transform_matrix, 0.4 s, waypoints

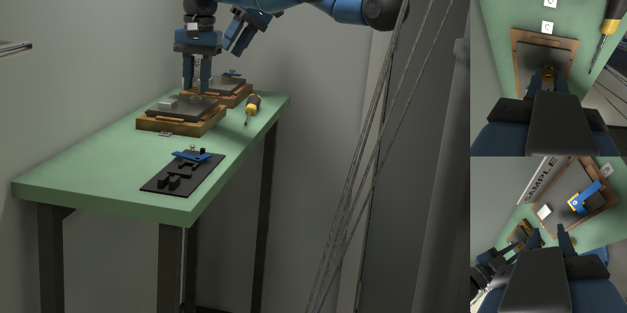R 391 -369 134, 45 16 -88, -59 -68 -43, 35. L 448 -167 77, 0 0 -100, -98 21 0, 27. Base. Camera 275 1188 376, 5 -95 -32, -99 -8 6
right matrix: 0.665 -0.594 0.453 0.391 -0.715 -0.681 0.156 -0.369 0.216 -0.428 -0.878 0.134; gripper: 0.035
left matrix: -0.207 -0.978 0.000 0.448 -0.978 0.207 0.001 -0.167 -0.001 0.000 -1.000 0.077; gripper: 0.027
base: 0.000 0.000 0.000

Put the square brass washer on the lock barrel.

right matrix: 0.665 -0.594 0.453 0.391 -0.715 -0.681 0.157 -0.369 0.216 -0.428 -0.877 0.135
left matrix: -0.216 -0.976 0.001 0.448 -0.976 0.216 -0.001 -0.168 0.001 -0.001 -1.000 0.074; gripper: 0.017
